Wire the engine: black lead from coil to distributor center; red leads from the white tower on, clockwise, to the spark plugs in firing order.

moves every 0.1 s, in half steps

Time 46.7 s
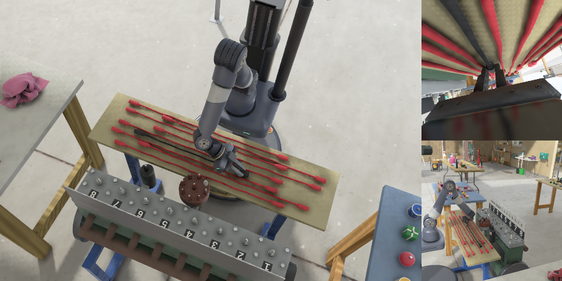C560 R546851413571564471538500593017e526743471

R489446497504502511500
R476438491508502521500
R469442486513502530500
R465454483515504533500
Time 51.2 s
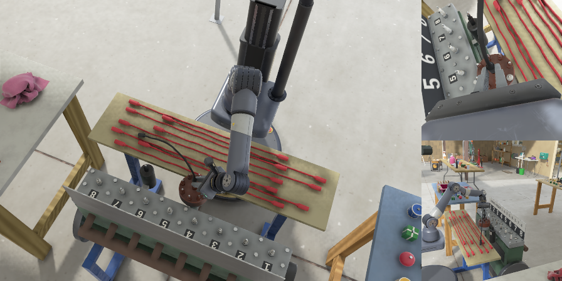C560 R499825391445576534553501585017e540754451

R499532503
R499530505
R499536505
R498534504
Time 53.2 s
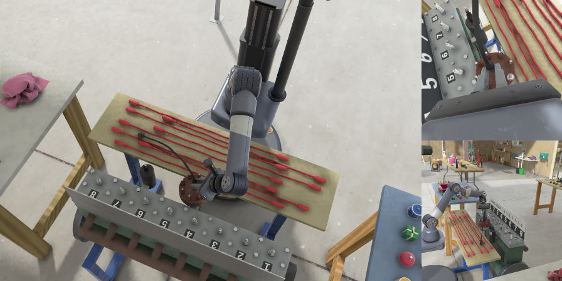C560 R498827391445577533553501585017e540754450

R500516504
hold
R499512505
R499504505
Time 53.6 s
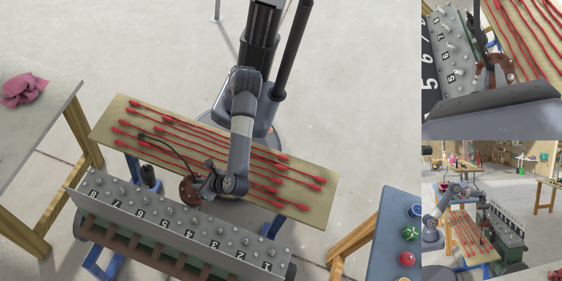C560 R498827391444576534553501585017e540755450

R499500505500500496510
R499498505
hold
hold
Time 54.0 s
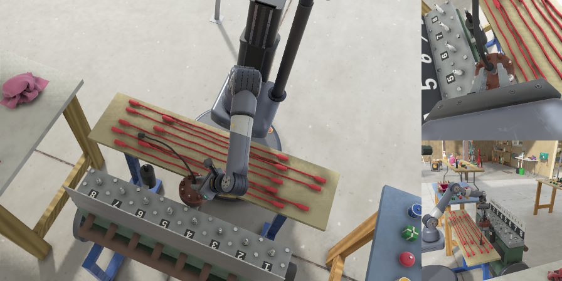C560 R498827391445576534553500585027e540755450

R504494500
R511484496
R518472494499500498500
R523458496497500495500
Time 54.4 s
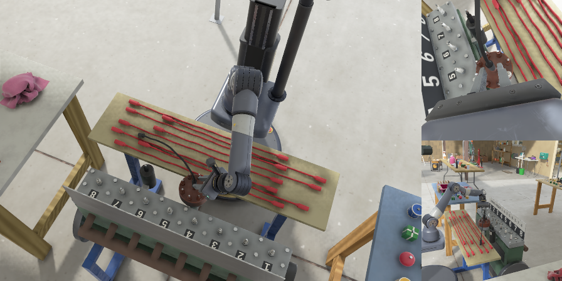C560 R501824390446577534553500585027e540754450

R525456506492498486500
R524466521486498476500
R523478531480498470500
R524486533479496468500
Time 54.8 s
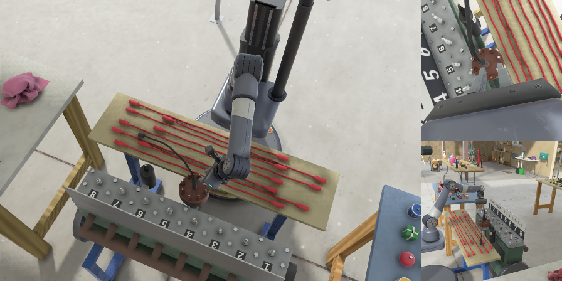C560 R506817393458587525552500586027e540747460

R531492533481496467500
R541498531481496467500
R549500545484494472500
R551500572491488480500
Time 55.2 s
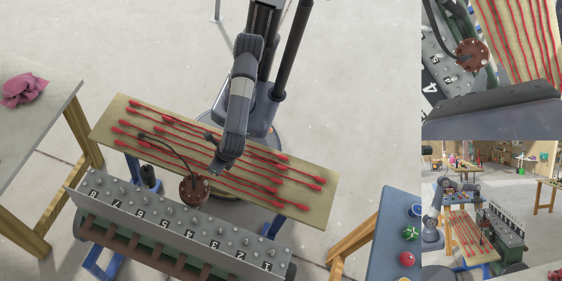C560 R516817403480597510547501588027e541739475

R539502586495480487528
R521502587496472489500
R500504576497468490500
R481504559499464494500
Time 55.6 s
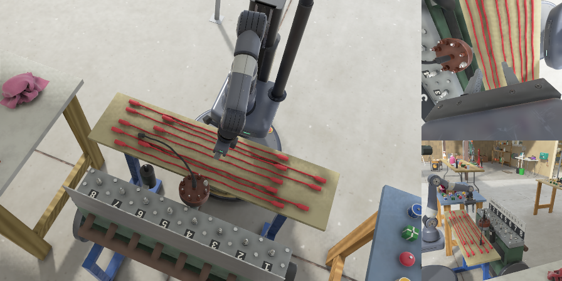C560 R520817418485599504530501595046e544733495

R470504548500462496500
R463504540501462495500
R462504534501464495500
R460504530500464496500
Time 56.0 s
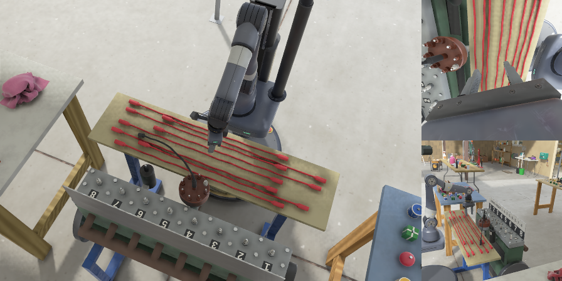C560 R511819428489599500499500600055e544732502

R457504530501464497500
R454506529501462497500
R456506528501462497500
R455506526501462497500
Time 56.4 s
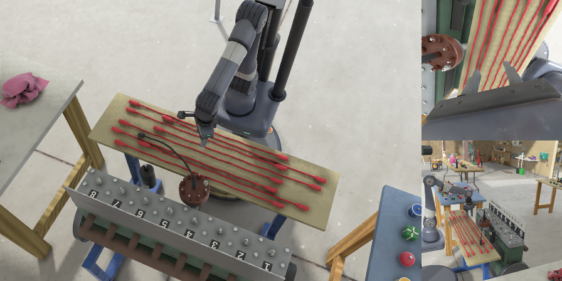C560 R502820434492600497471500596055e544732505

R454506524502462499500
R452506525502462499500
R454506524502464499500
R456508523503464498500
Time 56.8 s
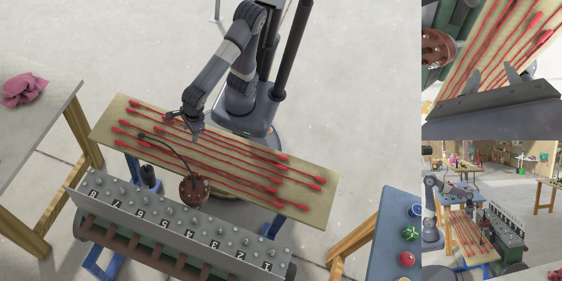C560 R492821439494600496446500584055e543732504

R458508522503462498500
R455508522503462498500
R452510521502462499500
R452510521502462499500
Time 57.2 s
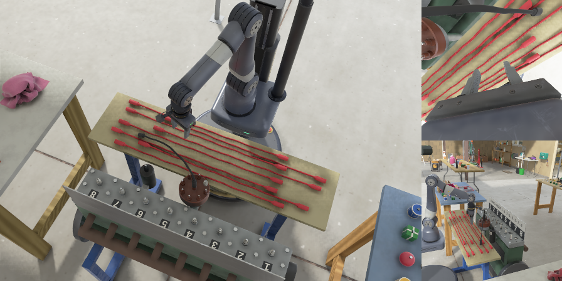C560 R483823443497600497427500568055e539732502

R455510522504464500500
R457510521504464500500
R456512519503462501500
R454512520503462501500
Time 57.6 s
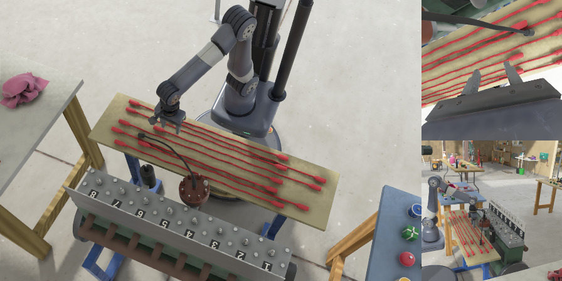C560 R472826448498600499409499542055e533733499

R454512520504462502500
R456512519504464502500
R456512519504464502500
R456514519505464504500
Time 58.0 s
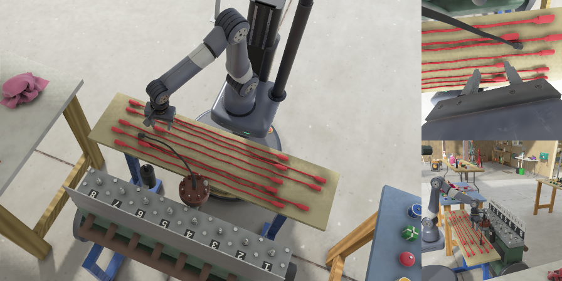C560 R462829452497600501401497515055e527735496

R456516519503462505500
R456518519503462505500
R456518519504464507500
R459518517502464508500
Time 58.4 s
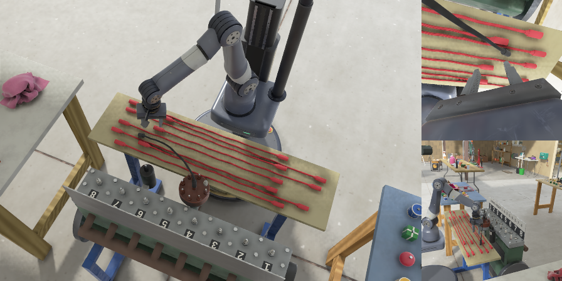C560 R453832456493600502401493490055e522737495

R459518517501464509500
R457518518501464509500
R461516516501466509500
R462514515500468512500
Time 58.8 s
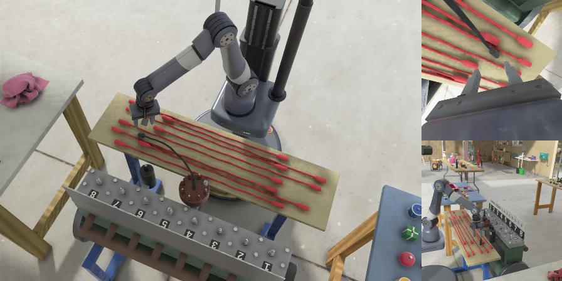C560 R443837459485599499409486461055e518738495

R470512513499476510500
R480508509499484505500
R491504505499490503500
hold
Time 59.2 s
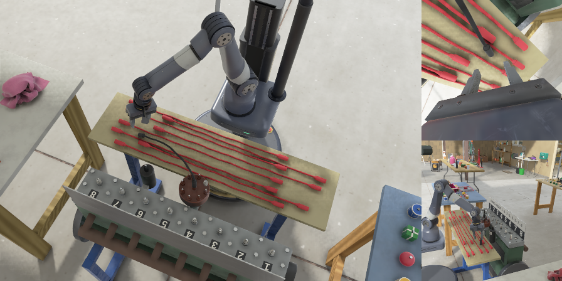C560 R440838461482598496414482451055e516738495

R500498500
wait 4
R502500499
hold
hold
hold
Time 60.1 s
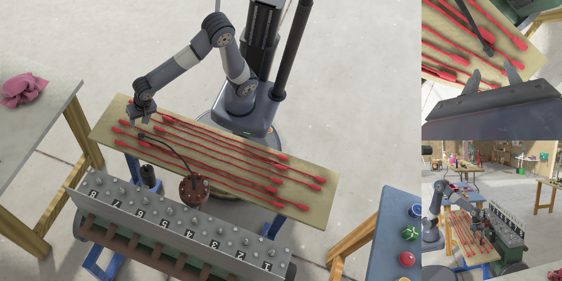C560 R440838461482598496414482452055e516738495

R499504498502496499475
R500510496505490497500
R503526485508486498500
R504540475508486498500
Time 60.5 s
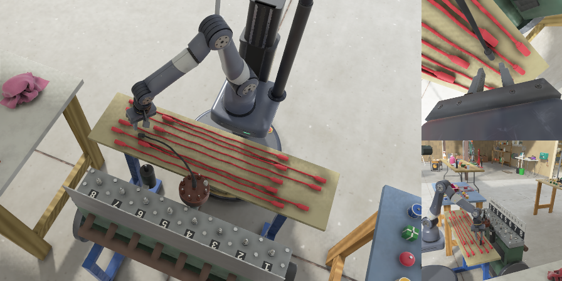C560 R440842458483599499418486444030e514740493

R507540473505490497500
R509532476502496499500
R509520483
R507512489
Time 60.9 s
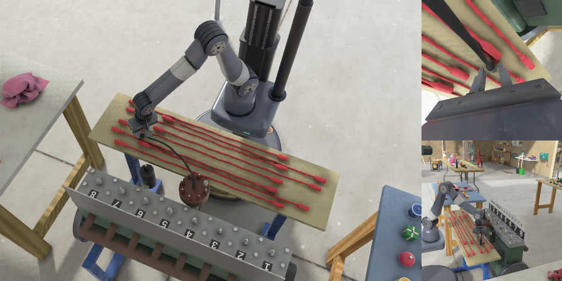C560 R441848454484599500420487442030e510742489

R504506495
hold
hold
R501498502500500500470
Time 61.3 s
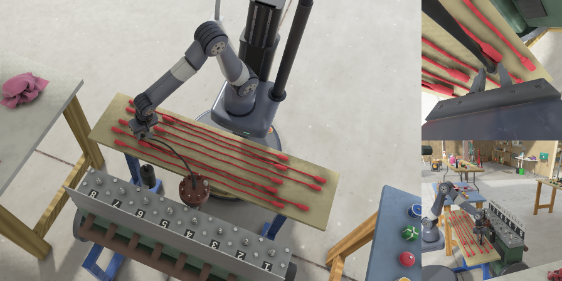C560 R442849453484599500420487442028e510742488

hold
hold
hold
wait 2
R500484500
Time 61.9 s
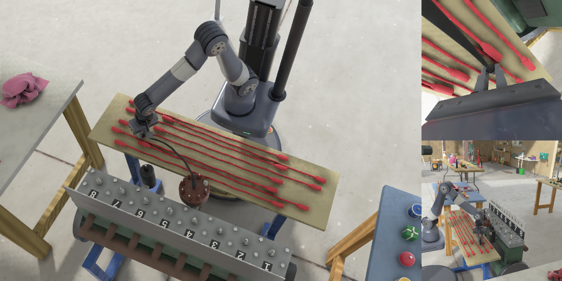C560 R442849453484599500420487442017e510742488

R501466497499500498500
R503446482494496490500
R508434465489492481500
R511432452485490474500
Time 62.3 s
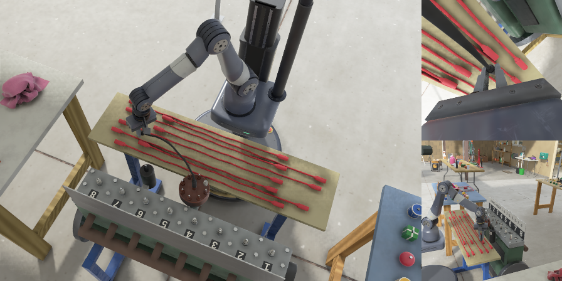C560 R442839449491600496421491440017e512741490

R515436443481490472500
R515438438478490471500
R516440435476490470500
R516444433474490471500
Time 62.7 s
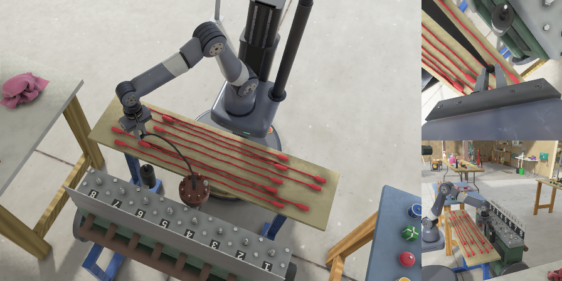C560 R446825436514597481424498435017e508744488

R515454431475490473500
R517468425473490474500
R519482422473490474500
R518496424476492475500
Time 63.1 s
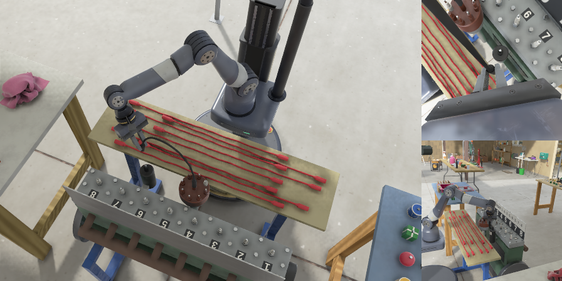C560 R449818422532589467429499430017e500749483

R515506431480492477500
R512510449483494482500
R508508470489498490500
R505504488495500496500
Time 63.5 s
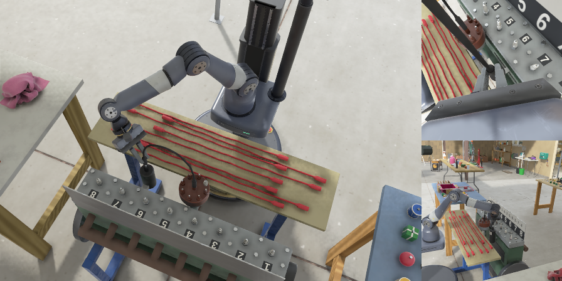C560 R452819409547577457433500426017e494756477

hold
hold
R501498502
R501500502
R499506503499500498500
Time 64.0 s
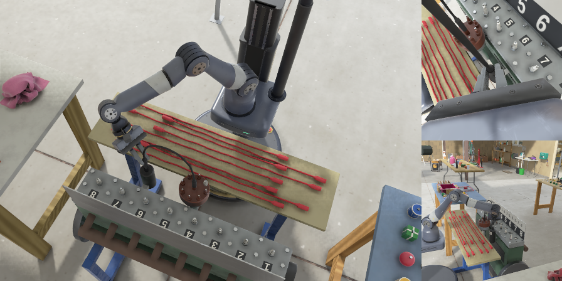C560 R452820408547577457433500426017e494756477

R499512505
R500518504
R502520503
R501522502
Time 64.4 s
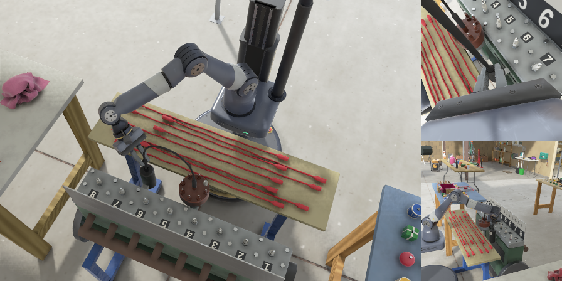C560 R452824409548576457433500426017e493757477

R501520502
R501524502
R503530501
R503532501
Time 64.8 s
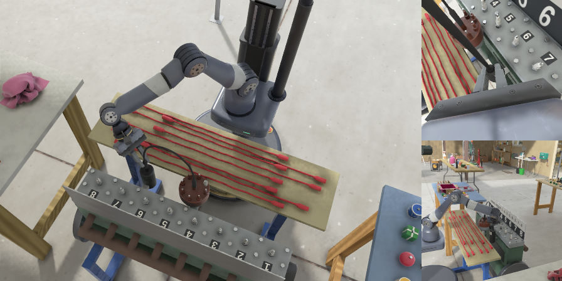C560 R451826409548576455433499426017e492758477

R503540501
hold
hold
R503518501
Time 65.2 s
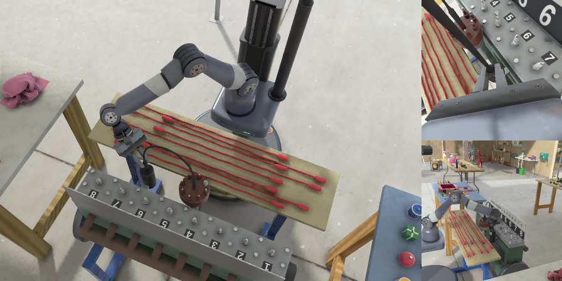C560 R451827409548575455433499426017e491758477

R503506501
R503500501
R503498501
hold
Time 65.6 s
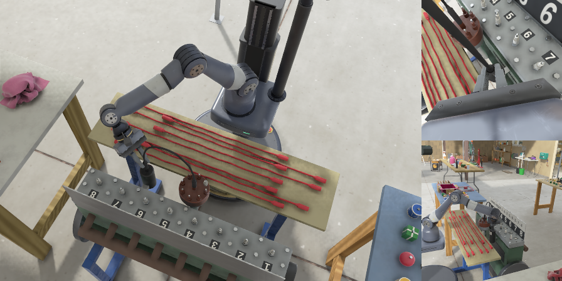C560 R451827409548576456433500426017e492758477

R503496501
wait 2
R503498501
R503498501500500500510
hold
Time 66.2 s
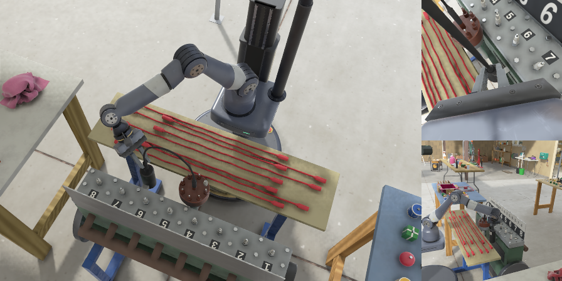C560 R452827409548576457433500426026e492758477

hold
hold
R499498503
R493490508
R487478514
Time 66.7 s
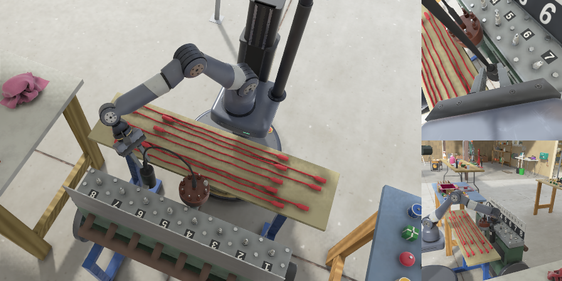C560 R451826410548576457433500426027e492758477

R480468530502502503500
R477464544508504509500
R486470552515506517500
R498482557520508523500
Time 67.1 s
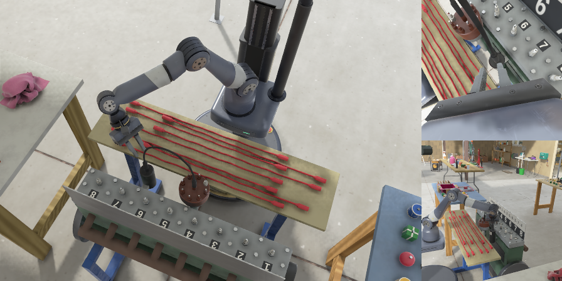C560 R447820419539583461430500428027e495754481

R505490564525508527500
R506494566528506528528
R500500563528502528500
R494508557527496526500
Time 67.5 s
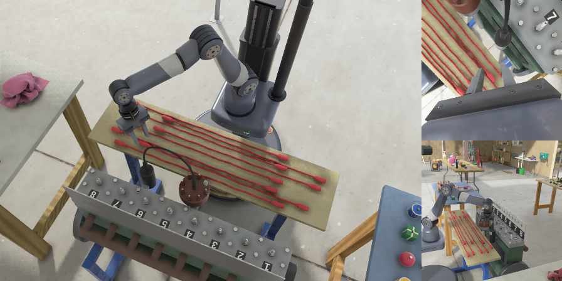C560 R447819433519596478428499431043e506745487

R486514543527492526500
R480518530527490526500
R475520521527488526500
R475520517527486526500
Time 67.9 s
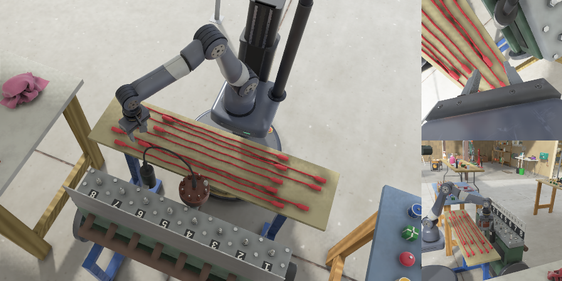C560 R442823439501600498434499425055e509743486

R474520515525488527500
R472520512523488528500
R471522510522486529500
R471522510523486531500
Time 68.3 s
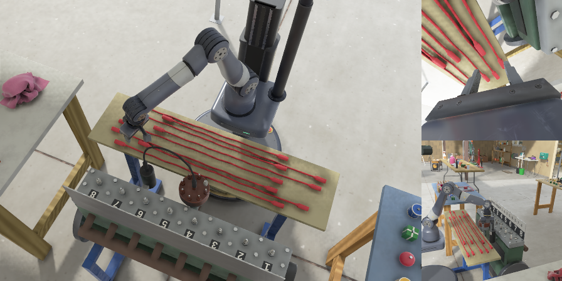C560 R436828441479597515442500419055e510744482

R473522509521486532500
R473522509520486530500
R473522509517486529500
R472520507518488531500
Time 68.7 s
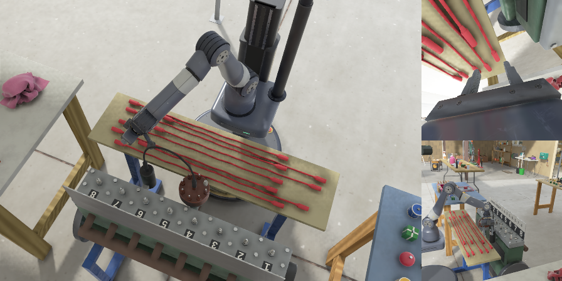C560 R430833443456586525450500413055e511745479

R470520508518488531500
R472522507516486532500
R475520508515486530500
R476516507513488527500
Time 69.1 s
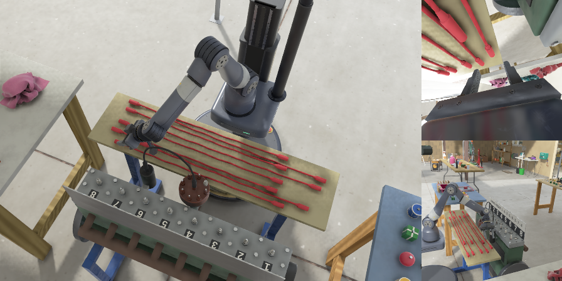C560 R424838444436571529459500409055e511747475

R482512506508492521500
R490508503504496511500
R496502500501498506500
hold
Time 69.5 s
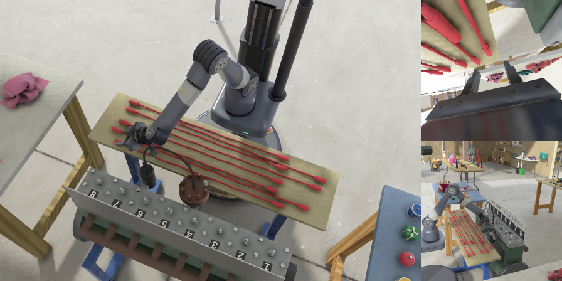C560 R421839444429564529462499408055e509748473

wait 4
R500498504
hold
hold
hold
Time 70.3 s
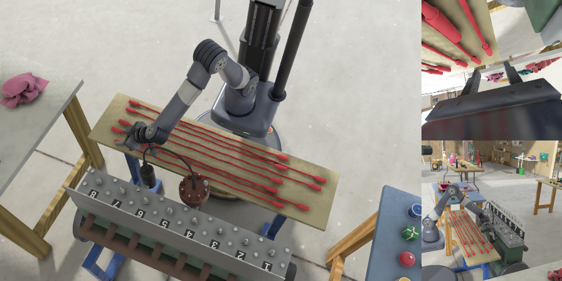C560 R421839445429564529462499408055e509748474

R498510504500500500475
R494522506
R492536507
R494544506
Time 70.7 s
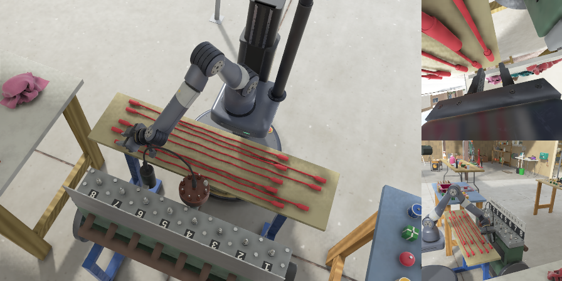C560 R420845446429564529462500408030e507750472

R495542503
R497532502
R501520502
R501514502
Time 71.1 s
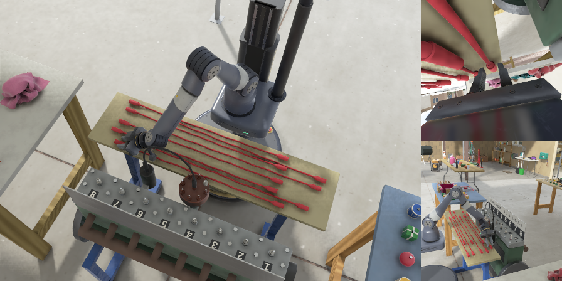C560 R420852446429564529462500408030e504753469

hold
hold
R501498502500500500470
hold
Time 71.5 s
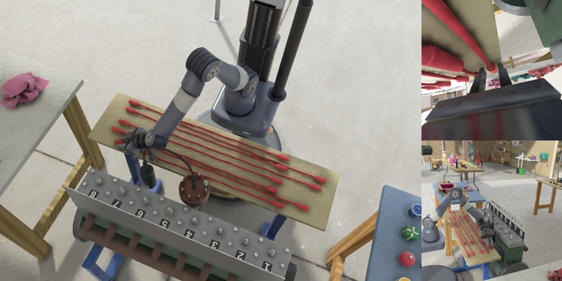C560 R419852446429564529462500408024e503754469

hold
hold
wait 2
R501496502
R500484500
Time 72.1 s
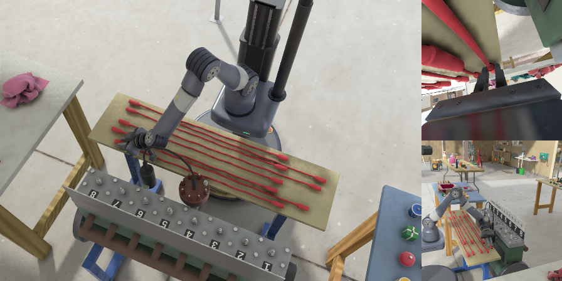C560 R419852446429564529462500408016e504754469

R503468501500502500500
R512454500499510494500
R523446500495518487500
R533448497492526482500
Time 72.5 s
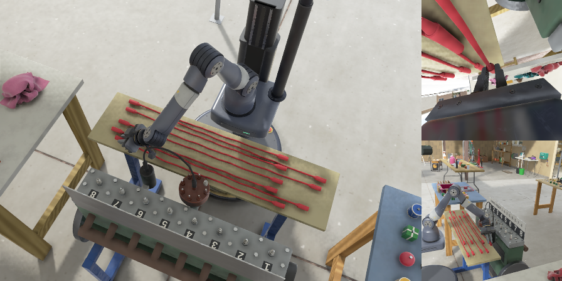C560 R422843446434568533455500411016e507750472

R540450493489530481500
R545452485488530479500
R551448480488530479500
R556444472486530480500
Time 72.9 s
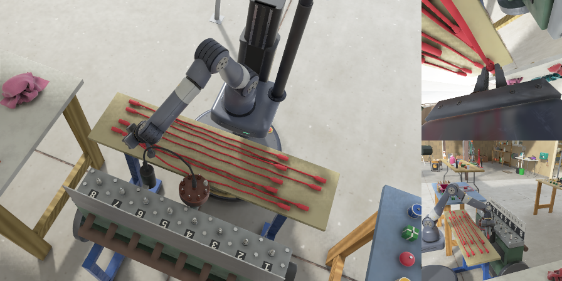C560 R432832443454580539437501423016e511747474

R561442466483530482500
R565446464483530482500
R561454466482530485500
R559468470480530486500
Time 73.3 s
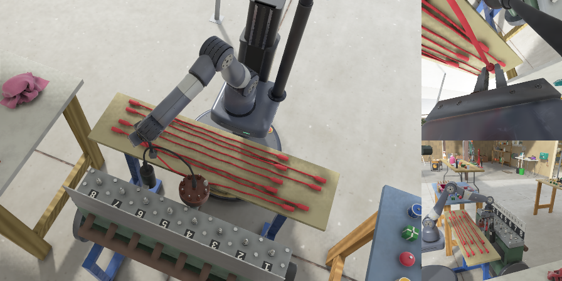C560 R445821435473589536421501438016e515745474

R556482477480530486500
R551492480479530487500
R549498481476530486500
R548502483475528489500
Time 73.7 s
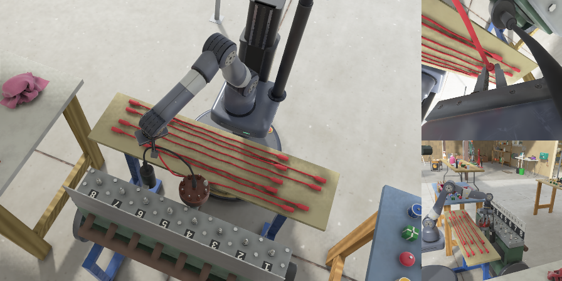C560 R455819431487595527411501455016e517743477

R549502481474528492500
R551500477474530492500
R549500476475528494500
R550500475474528495500
